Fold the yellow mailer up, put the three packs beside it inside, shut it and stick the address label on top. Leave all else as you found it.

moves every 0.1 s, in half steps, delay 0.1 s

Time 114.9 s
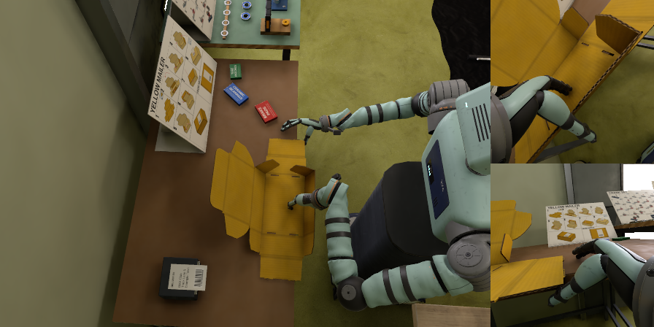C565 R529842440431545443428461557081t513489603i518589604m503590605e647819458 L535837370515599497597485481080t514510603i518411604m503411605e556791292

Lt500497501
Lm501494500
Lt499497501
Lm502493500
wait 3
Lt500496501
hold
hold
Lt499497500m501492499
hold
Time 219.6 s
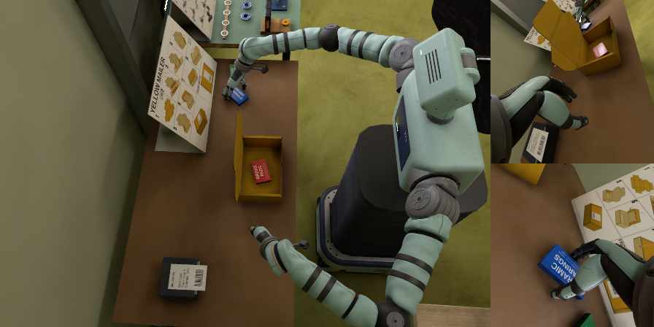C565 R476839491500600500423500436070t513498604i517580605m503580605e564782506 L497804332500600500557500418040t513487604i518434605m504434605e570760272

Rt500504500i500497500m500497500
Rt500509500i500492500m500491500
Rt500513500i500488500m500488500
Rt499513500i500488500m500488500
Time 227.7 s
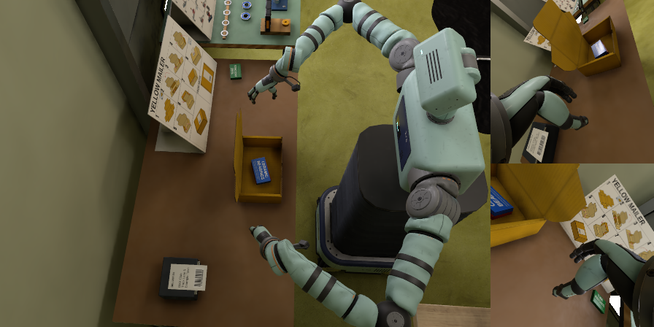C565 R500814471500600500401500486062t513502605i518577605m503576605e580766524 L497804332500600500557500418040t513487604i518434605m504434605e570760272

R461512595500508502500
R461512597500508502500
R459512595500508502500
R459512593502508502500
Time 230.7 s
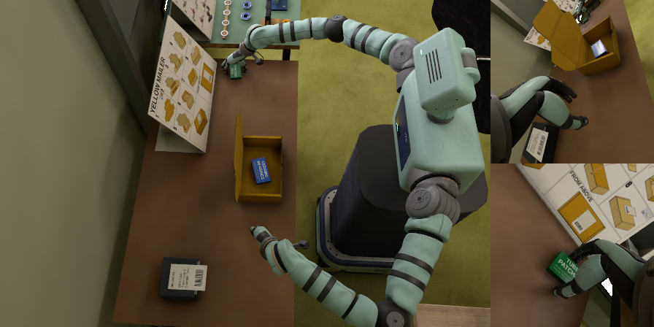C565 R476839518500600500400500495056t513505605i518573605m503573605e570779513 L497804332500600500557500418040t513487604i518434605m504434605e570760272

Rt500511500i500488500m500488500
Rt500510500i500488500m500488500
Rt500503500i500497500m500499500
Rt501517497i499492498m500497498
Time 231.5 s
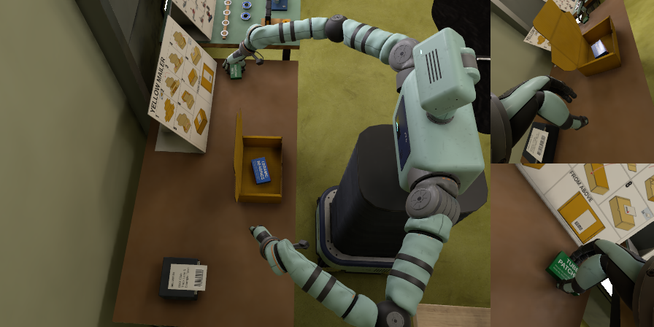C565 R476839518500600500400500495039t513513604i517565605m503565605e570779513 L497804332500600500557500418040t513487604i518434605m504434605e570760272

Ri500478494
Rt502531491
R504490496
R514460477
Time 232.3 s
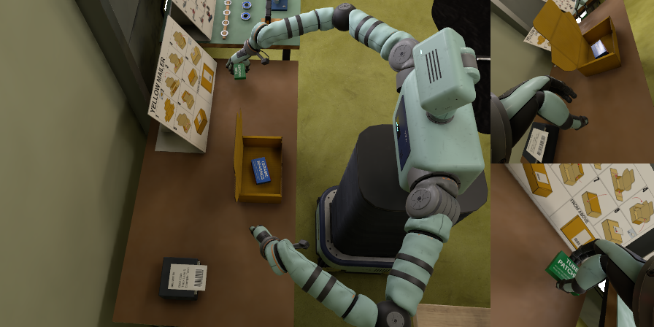C565 R482825505499600501400500494039t513513605i518564605m504565605e577771521 L498804332500600500557500418040t513487604i518434605m504434605e570760272

R541470409498492500500
R541476407498492498500
R543478407498492498500
R545478406500492498500
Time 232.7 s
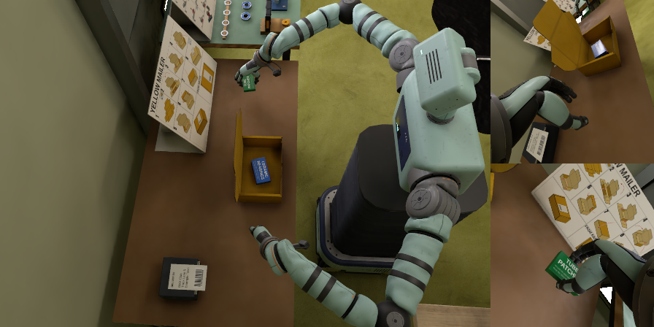C565 R491819485499600500401499489039t513513605i518564605m504565605e579767523 L497804332500600500557500418040t513487604i518434605m504434605e570760272

R545476406500492498500
R543476405498492498500
R541478405498492500500
R537480405500492500500
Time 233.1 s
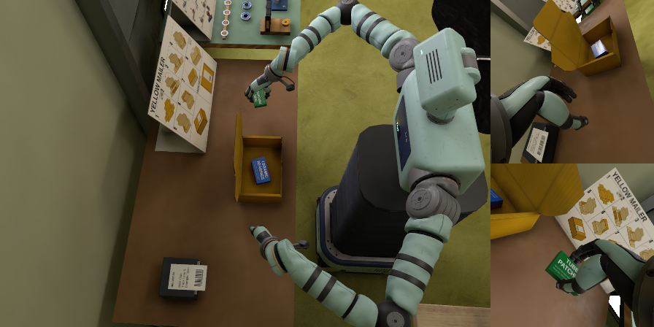C565 R500815464499600500401499483039t513513605i518564605m504565605e576768521 L497804332500600500557500418040t513487604i518434605m504434605e570760272

R531480403500492498500
R519484400
R506490397498500500500
R493494398
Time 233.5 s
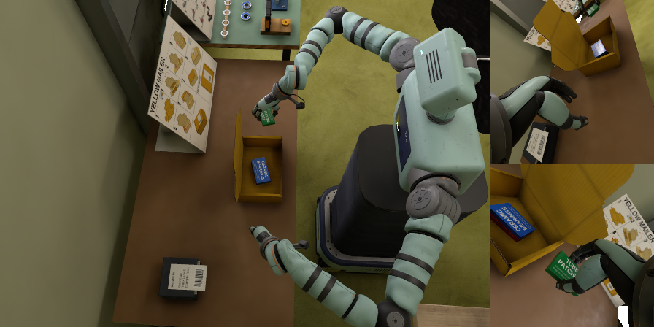C565 R504812441500600500402500480039t513513605i518564605m504565605e564772511 L497804332500600500557500418040t513487604i518434605m504434605e570760272

R487496401
R485498401500502500500
R483500401
R483508403
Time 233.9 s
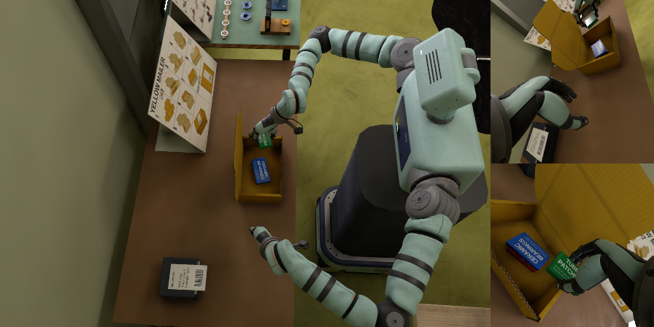C565 R500813419500600501402500481039t513513605i518564605m504565605e551775493 L497804332500600500557500418040t513487604i518434605m504434605e570760272

R485522411498502500500
R492550440
R498572472
R500568494t503532490
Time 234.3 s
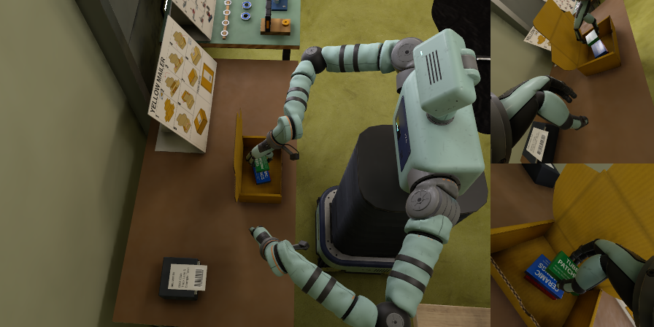C565 R497824404501600500402501482039t513513605i518564605m504565605e547782479 L497804332500600500557500418040t513487604i518434605m504434605e570760272

R502550502
R502524504
R502504502
hold
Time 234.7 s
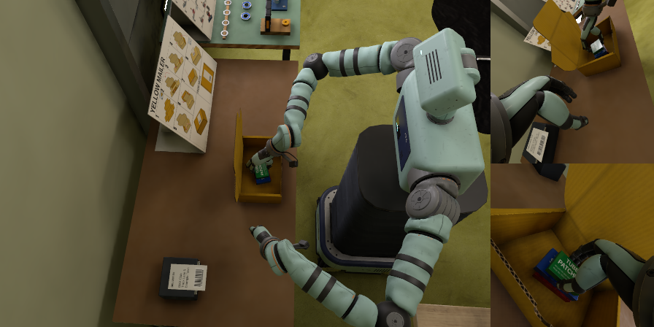C565 R497831404500600500402500482039t513513605i518564605m504565605e549785478 L497804332500600500557500418040t513487604i518434605m504434605e570760272

hold
hold
hold
R502496504
R502496506
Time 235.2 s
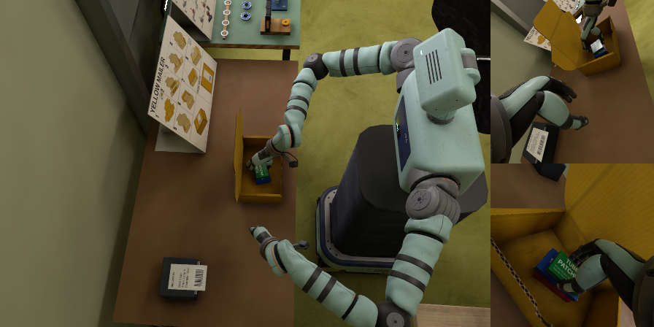C565 R497831404500600500402500482039t513513605i518564605m504565605e549785479 L497804332500600500557500418040t513487604i518434605m504434605e570760272

hold
hold
hold
Rt502517497i499489498m500493498
Rt501500500i500499500m500499500
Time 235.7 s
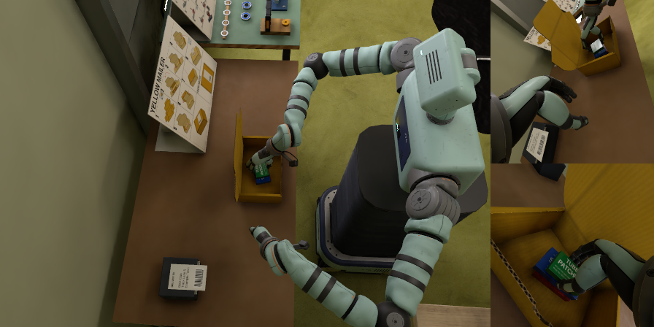C565 R497831405500600500402500482039t513512605i518564605m504565605e549785479 L497804332500600500557500418040t513487604i518434605m504434605e570760272

Rt500499500i500501500m500501500
Rt499499500i500502500m500502500
Rt499499500i500502500m500503500
Rt500499500i500503500m500503500
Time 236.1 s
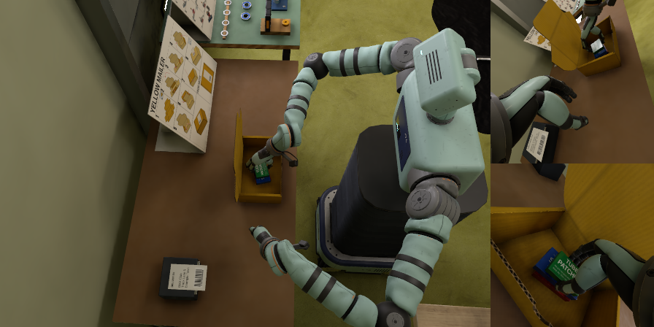C565 R497831405500600500402500482045t513509605i518566605m504567606e549785479 L497804332500600500557500418040t513487604i518434605m504434605e570760272

Rt500493500i500508500m500508500
Rt500495500i500506500m500505500
Rt500497500
hold
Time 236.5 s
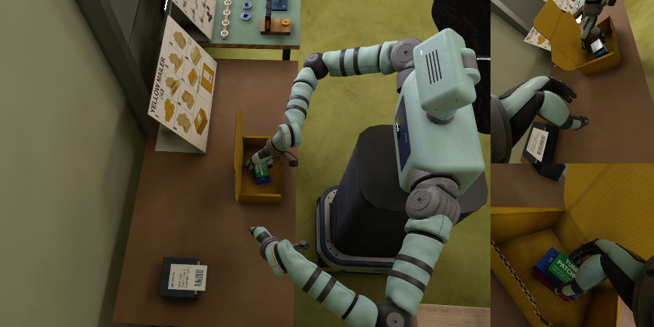C565 R497831405500600500402500482056t513505605i518573605m504573606e549785479 L497804332500600500557500418040t513487604i518434605m504434605e570760272

R502476502t500501500 L503490514500508502500t500498500i500502500
R502436502e484464503 L502480532500520506500t500493499i499505499m500502499
R505414512502498502500t500505500i500495500m500495500 L501474544499530510500t500498500i500502500m500501500
R510418527502494502500 L502474548499532510500t500501500i500499500
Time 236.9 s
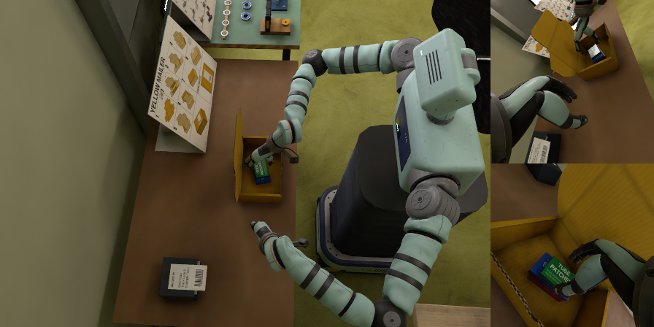C565 R498819406499600500402500482053t513506605i518572605m504572606e547779481 L497801338496600500545502411034t513483604i518438605m504435605e567761274

R513436535502486502500t500504500i500495500m500495500 L502472550501532510500
R513460537502476502500t500504500i500495500m499496500 L504472550501532510500
R515474541502468502500t500504500 L504474548501532510500
R517478547504464504500t500504500 L502474548501532510500t500501500
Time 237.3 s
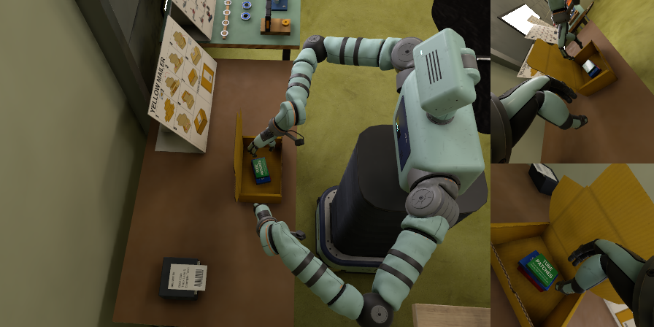C565 R500810414497600502406498465042t513511605i518565605m503566606e549774491 L497795348489599502522505403037t513485604i518436605m504435605e560764279

R518476551504464504500t500507499i499495499m500497499 L502472548501532510500
R518476555504466504500t500501500i499500500m500499500 L502474548499532508500
R520476557504466504500i500501500 L502474548499532508500
R520476557502464504500 L501472546501532510500
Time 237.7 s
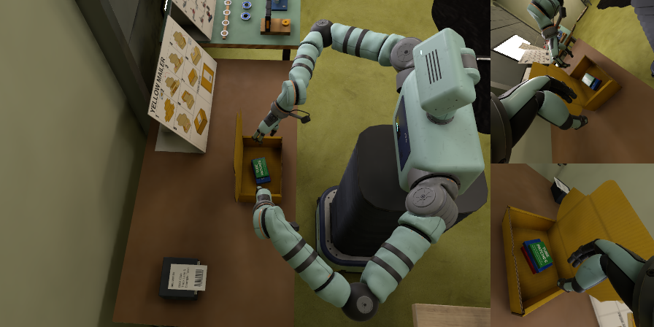C565 R504805425493600504419496441037t513515605i517564605m503564605e557770504 L496790359483598506496505400038t513486604i518436605m504435605e553764286

R520476555502464502500t500499500 L503478536501526508500
R520476555504466502500
R515482541504474502500 L502496502
R507490520
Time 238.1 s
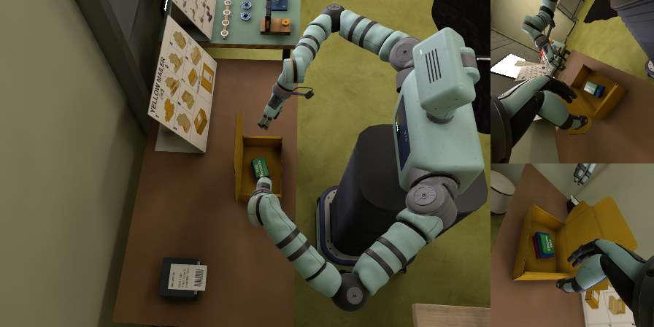C565 R507800436489599504437496423038t513514605i518565605m503565606e566765514 L496788364480598508485505401038t513486604i518436605m504435605e549764289

R502496504500498500500
hold
hold
hold
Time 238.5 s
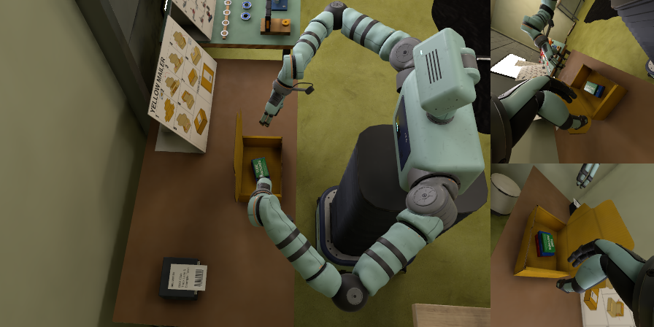C565 R507800437489599504437496422038t513514605i518565605m503565606e566765515 L496788364480598508485505401038t513486604i518436605m504435605e549764289

hold
L504496500
R504498498
hold
R502498500
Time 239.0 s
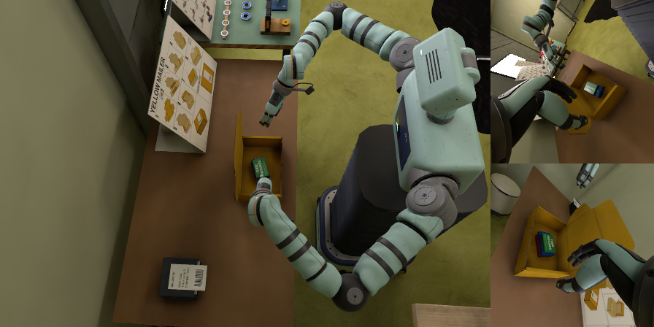C565 R508800437489599504437496422038t513514605i518565605m503565606e566765515 L496788364480598508485505401038t513486604i518436605m504435605e549764289

hold
R500496500500498500500 L500496502500502502500
R492490501500484502500 L487494509502516504500
R484484503498470506500 L473490516502530504500
R478482504498466506500 L465490519502534504500
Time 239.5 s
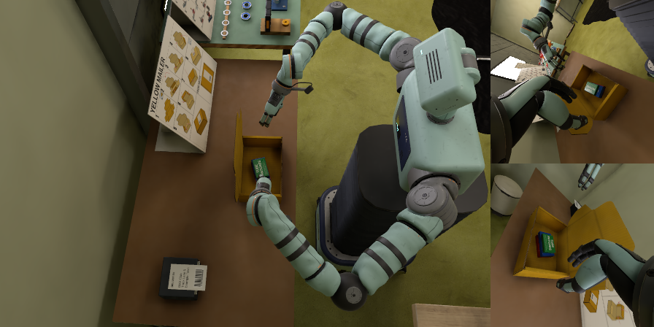C565 R506799437488599503444495417038t513514605i518565605m503565606e566765514 L494787365480597511476506403038t513486604i518436605m504435605e546765293

R478482504498464506500 L463490521504534506500
R480482503498464506500 L465490521504536506500
R480482503498464506500 L469488518503536508500
R480482503501466508500 L473492516503534508500
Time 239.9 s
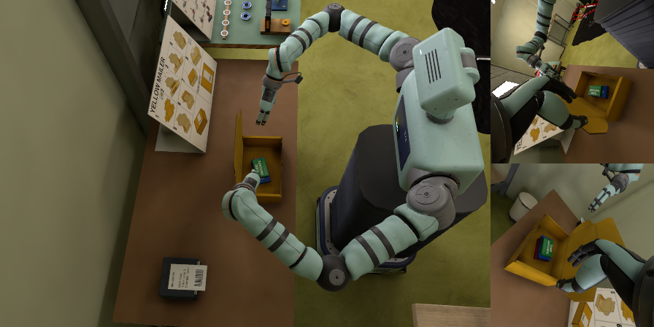C565 R501796437483599497469492405038t513514605i518565605m503565606e563766512 L486785370481596520450508414038t513486604i518436605m504435605e538763306

R480480501501466508500 L475502514502532506500
R480482501498464506500 L479526514502524504500
R480482501498464506500 L483552511500514504500
R478482502501466508500 L490560505
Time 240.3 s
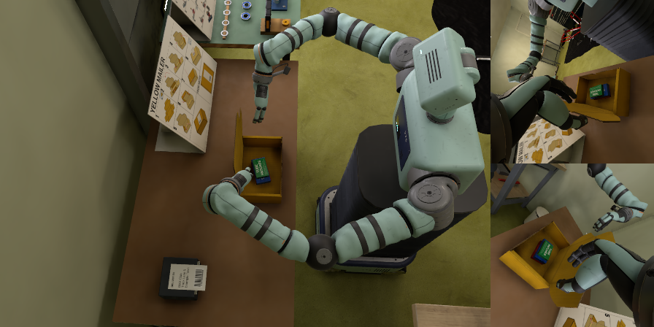C565 R495792438480598491497491400038t513514605i518565605m503565606e558766507 L480790373482595526433508427038t513486604i518435605m504435605e533764317

R480482501501466508500 L500554500
R480480501500464506500 L504530498
R480482501500464506500 L504506498
R482484501498466506500
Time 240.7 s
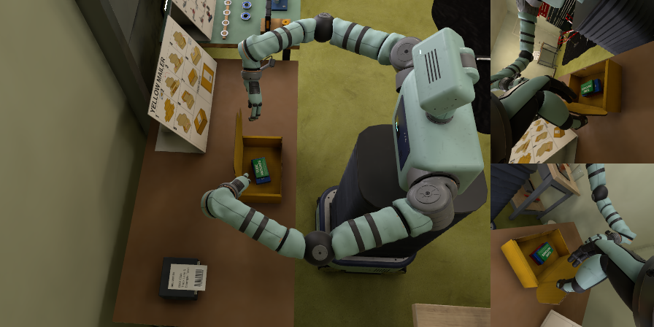C565 R490789438478596485525491404038t513514605i518565605m503565606e552765500 L479800373482595526432507427038t513486604i518435605m504435605e534768318

R484486501498466506500
R486488503501466508500
R488496503501468508500
R486520501500476504500
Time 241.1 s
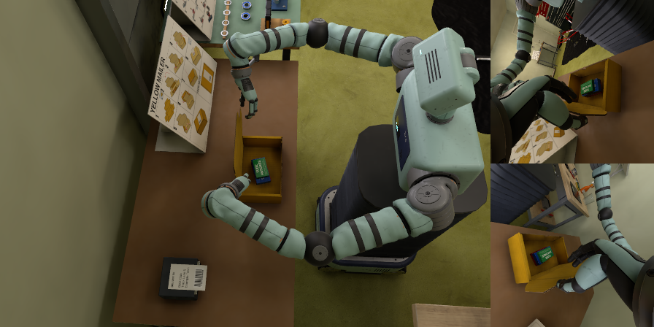C565 R486787439478595478550492414038t513514605i518565605m503565606e547762491 L479799374482595526432507427038t513486604i518435605m504435605e534768318

R484544501502486502500
R490556501502494502500
R498554500
R504530500
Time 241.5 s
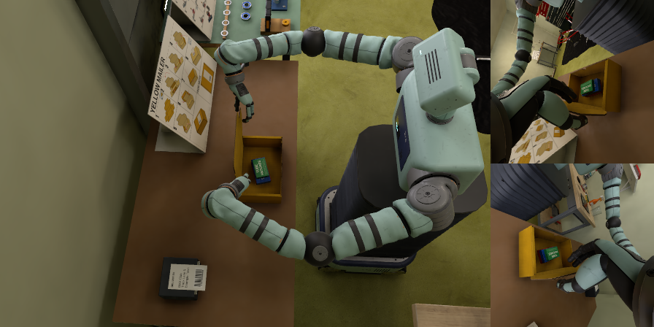C565 R483797439479595476559492420038t513514605i518565605m503565606e545766486 L479799373482595526432507427038t513486604i518435605m504435605e534768317

hold
hold
hold
hold
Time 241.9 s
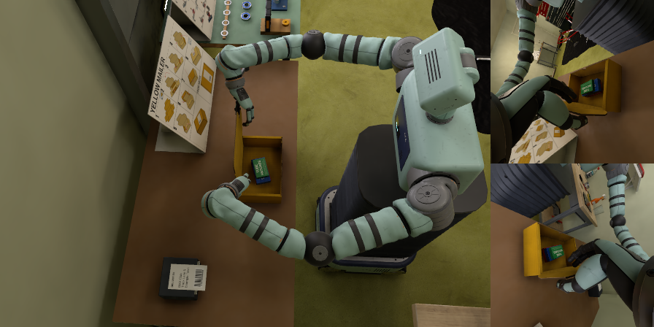C565 R483800439479595476559493419038t513514605i518565605m503565606e545767486 L479799373482595526432507427038t513486604i518435605m504435605e534768317

hold
R504498506498504502500t500505500i500495500m500494500 L504498496502498500500t500495500i500505500m500505500
R507498510498506502500 L503498492502494502500
R509498507498506502500t500505500i500495500m500494500 L507498491502492502500i500505500m500505500
R508498505498508502500t500505500i500495500m500494500 L510498493502494502500t500496500i500504500m500505500
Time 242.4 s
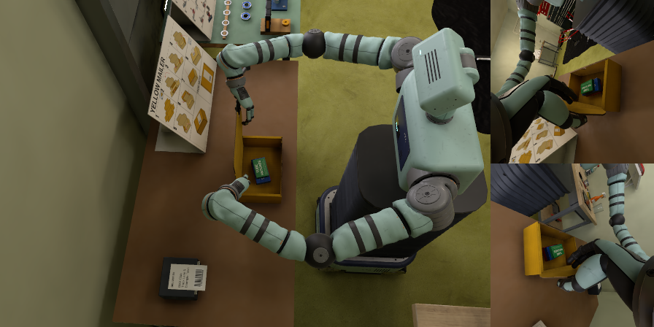C565 R483800440477594476556493418030t513517605i518560605m503559606e547769489 L479800372480594526434507425030t513482604i518440605m504439605e535770315

R508496503500508502500t500504500i500495500m500494500 L508496497500494502500i500504500m500505500
R510498501500506500500t500504500i500495500m500494500 L508498499500492500500t500497500i500504500m500505500
R508498499498506500500t500499500i500495500m500500499 L508498499502492500500t500501500i500504500m500505500
R508496499498508500500i500495500 L510496499502492502500t500502500i500504500m500505500
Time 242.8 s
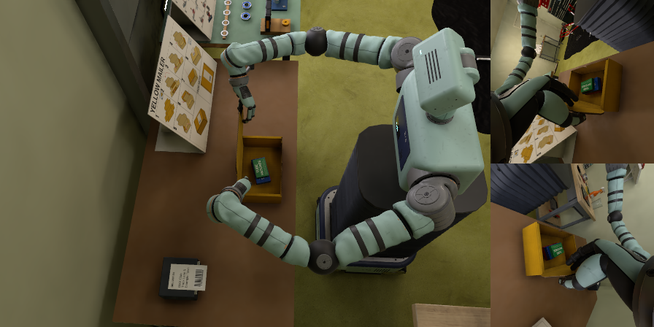C565 R485800440475594477552493415021t512521605i518555605m503555606e549770492 L480800372478594526438507422022t513480604i518444605m504445605e537771312

R510496497500508500500i500495500 L510496501500492502500i500505500m499500500
R512496497500508502500i500495500 L510496501500494500500i500505500m500499500
R510496499498508502500t501507499i500497499m500498500 L510496501502494500500i500505500
R512498497498510500500t502515496i499494497m500495498 L512498501502490502500t501494499i500502499m500503499
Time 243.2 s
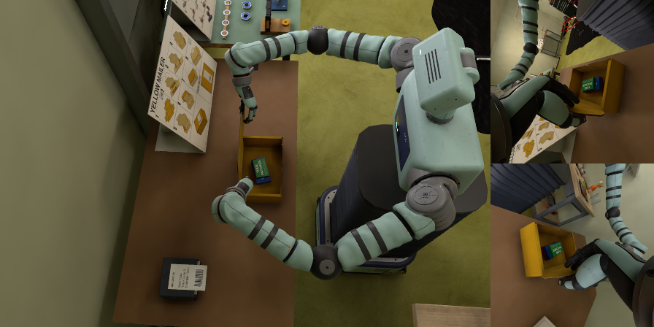C565 R486800440473594478546493412021t512519605i518549605m503556605e551772496 L482799372476594525442507419022t512482604i518450605m503445606e539773309

R517498489500520500500t502516496i499494497 L519498509500480502500t502483496i499508497m500507498
R523496482500530500500i500495498m501493498 L525496516500470500500t502481495i499508496
R522494478500534500500t502512496i500495498m501493498 L525494518500466500500t502488497i500504498
R518496479500534500500t502509497i500498499m500496499 L521496518500466500500t502490498i500502500m500505499
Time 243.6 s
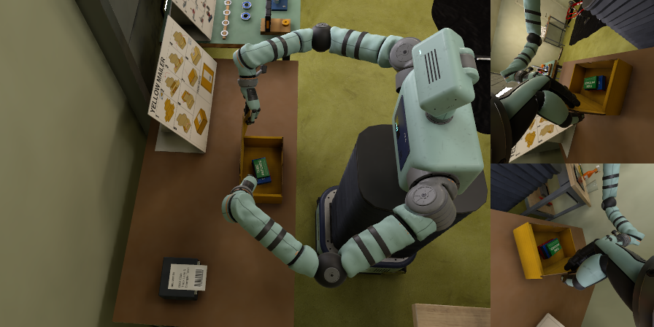C565 R489800438470594484530493405007t512527603i517542602m504552604e556774501 L485800374472594520458506410007t512474603i517458602m504450604e543775302

R514496479498534500500t502512496i500498499m500497499 L515496519502466500500t502489497i500503499m500505498
R509496479498534500500t502514496i500496499m500496499 L511498519502464500500t502486495i500505498m500504498
R507496479498534500500t502516494i500494497 L509498519502464500500t502483494i500506497m500504498
R505498480498536500500t502518493i499492496m500497499 L507496520504466500500t502482493i500506497
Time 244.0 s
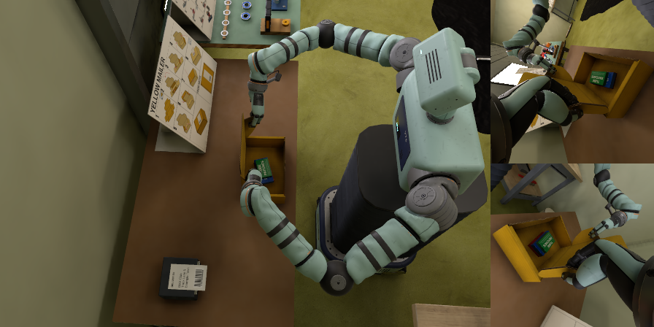C565 R491800434466594492504493400001t513530602i518541602m504548603e559774505 L488800377467594511484506402001t513471602i517460602m504454603e545776299

R503498482496536502500t502520491i499489494m500497498 L505496518504466500500t502481492i499509496m500504499
R503496484496534502500t502519491 L505496516504466502500t502480491i499510495
R501496486496534502500t503522490i500485493m500495499 L503496516504466502500t502477490i498514493m500506498
R501498486494534502500t503522490i501484492 L501498516506466502500i499515492
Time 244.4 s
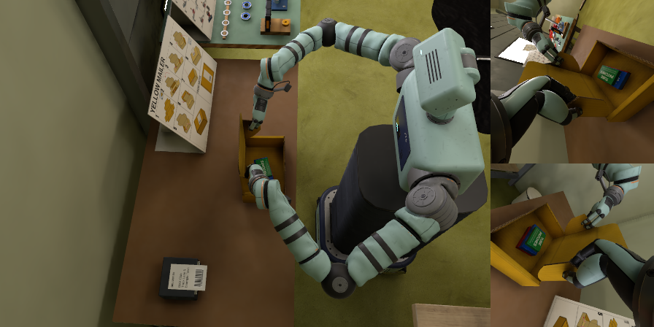C565 R492800430464593499477491403000t513532602i516541602m504546602e560774505 L488799381465593505510509401000t513469602i516460602m503456603e546776298

R501498486492534505500i500483491 L501498514508466505500i500516492
R499498488492534507500t503523490m500496499 L501498514509466507500m501505499
R499498488495534508500m500497499 L501498514509466507500t503479491i499514493m501504499
R497498488495534508500t502522491i499485492 L501498512508468505500t502481492i499511494m501502499
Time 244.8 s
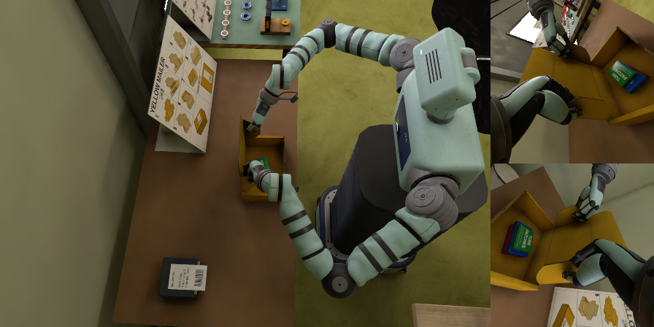C565 R491800428461592504453484413000t513531603i517540603m504544603e560777504 L488799383461592501535516408000t512470603i517461603m503457604e546780299

R497498488493532509500t502520491i499486492m500498499 L499498512507468508500t502484494i499509495m500501499
R497500488495532510500t501518493i499487493m500499500 L499498512507466510500t501488496i499507496m500499500
R497500490495534510500t501515494i499490495 L499500512507466510500t501489497i499506497m500499501
R497500490495534510500t501513495m500500499 L499500512505466510500t501490497m500499501
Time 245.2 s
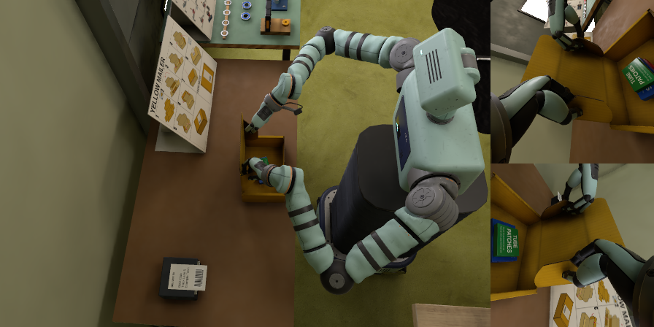C565 R490800426457590510434476428000t512531603i517540603m504544603e559783500 L487799385456590495556524421000t512471603i517461603m504457604e546785304

R495500488497534510500t501512496m500500499 L497498512505466510500
R495500488497532510500t503511497i496493497 L497498512505468510500t503491497
R497500492498520506500t504512496 L499498508502480506500m500499500
Rt506513496i496494497 L500498504t506492498
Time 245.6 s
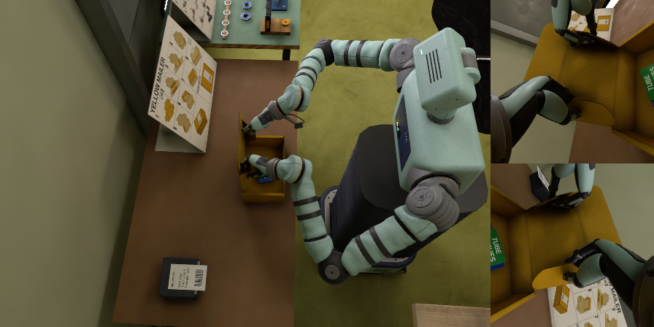C565 R489800424454587517421469447000t509530604i520539603m504545603e558789493 L486799387452587488571531437000t509471603i518461603m504457604e546791311

Rt506512496i498493495
Rt507511496i499492495 Lt507491497
Rt507513496i499491495m500499500 Lt507489497i499508497m500500501
Rt508515495i497490495
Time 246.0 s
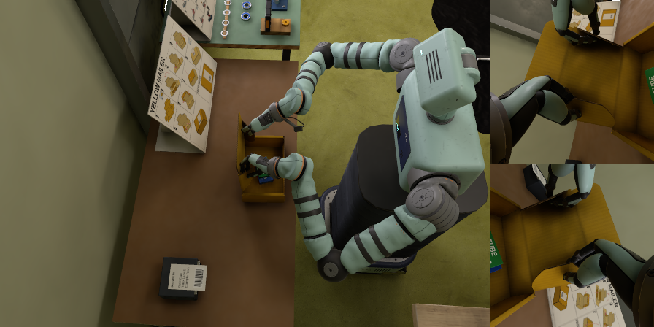C565 R489800424454587518421469448000t509530603i520538603m504545603e558789493 L486799387452587488572531438000t509471603i518461603m504456604e546791311

R504498498502498498500t506512496i496491495 L502498502498502498500t506491498i499506497
R504498504504484496500t502504499i501497498 L504498498498514496500t502497499i499502498m500500499
R507498510503470492500t500499500i503500500m500501500 L505498492495530492500t500500499i500499500
R509498511505466490500t500499500i501501500m500502500 L507498487493536490500t500501500i500498500m500498500
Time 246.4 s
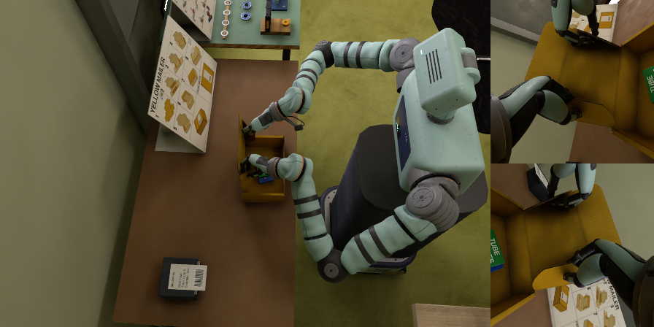C565 R489800425454587516425471441000t509530604i520539603m504545603e559786497 L487799387453588491567529432000t509472604i518462603m504457605e546788307

R507498514505464490500t500498500i501502500m500503500 L505498486493536490500t500501500i500497500m500497500
R507498514505464490500t501498500i501502500m500503500 L505496486493536490500t501502500i500497500m500496500
R505496514505464492500t502494500i502511501m500507501 L505496486493536490500t501505500i500491501m500492500
R505496514507464491500t504492500i500514502m500508501 L503498486491534491500t503508501i500486502m500489501
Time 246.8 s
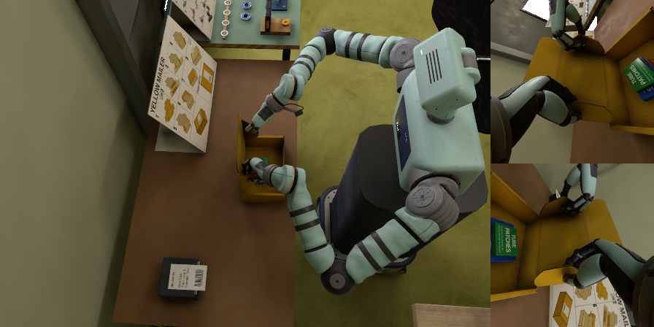C565 R491800427458590507442479421006t509526604i521542603m504548603e560779504 L488799384457590499547521414007t508475604i518458603m504453604e547780299

R505496516507464489500t504492500i498513502m500507501 L503498484491534493500t505508501i500487502
R505496516507464489500t504494500m500505501 L503496484491536493500t505507500i500491501
R503496514509464491500t502498501i498504501 L501496484489536493500t503502500m500498500
R501498518510466495500t500501500i498502500 L501496482490536495500t500498500i500498500
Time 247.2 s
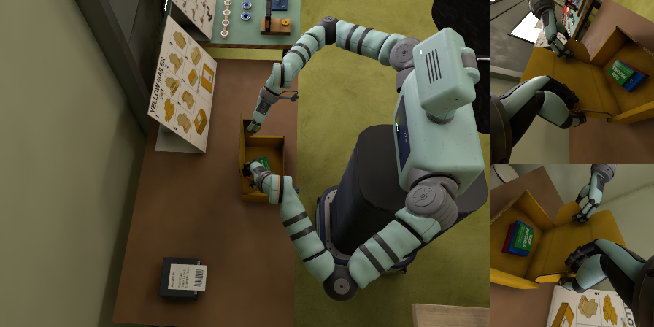C565 R492800430463593501465487407026t513517604i520556605m504557605e560772507 L488799381463593503523512403027t513484604i518444605m504443605e546774296

R504492522508468497500t500503500 L501490480492534497500t499496500
R515458519504478498500t500503500 L511458481494520498500t499496500
R523430512502494496500t500499500i500504500m500503500 L521430484498504498500t499500500i500496500m499496500
R517442511499508488500 L515444487501492488500t500501500
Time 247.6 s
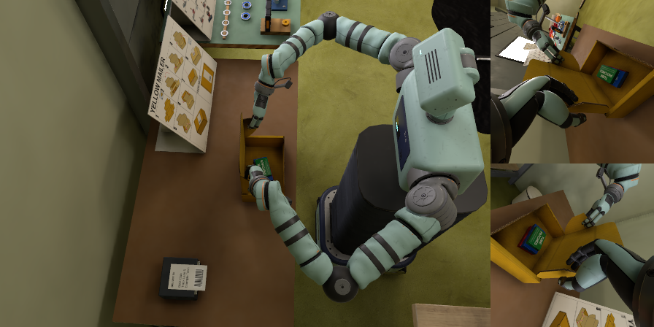C565 R493794434465594499483492402025t513520604i518557605m504558605e561766510 L489794377466594505504507400025t513481604i518443605m504443605e546767294

R503472512494518478500 L503472488502484478500
R493488513492520473500 L493488488504480472500m500499500
R491490513494520472500 L487492489504478470500
R491492515494520472500 L489492487504480472500
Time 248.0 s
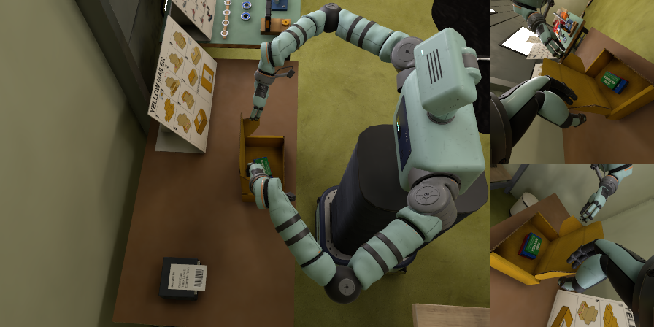C565 R494788437481598498470492405031t513518604i518561605m504560605e559760509 L490788374482598504518507402030t512482604i518439605m503439605e544762295

R491492517492522473500 L491490485504480474500
R493490517492522473500 L491490483502480474500
R493492519494520472500 L489492483502480472500
R489494517494520472500 L487496485504478472500
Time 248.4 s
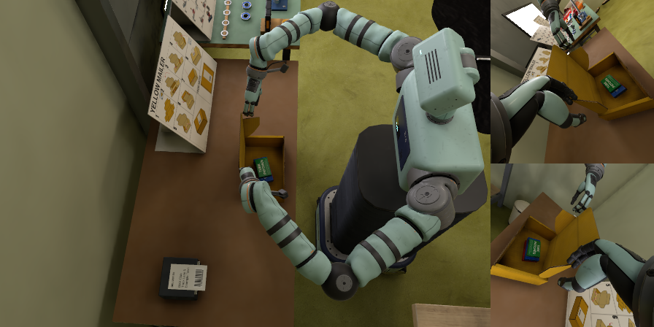C565 R492787440502600494453496412031t513518604i518561605m504560605e557757508 L488787371503600505534504406030t513482604i518439605m503439605e543759296

R487496515494520472500 L485496487504478472500
R485498511492520475500 L485498491504480474500
R485500509492522477500 L485500493504480474500
R487502509490524477500 L485502493506478475500
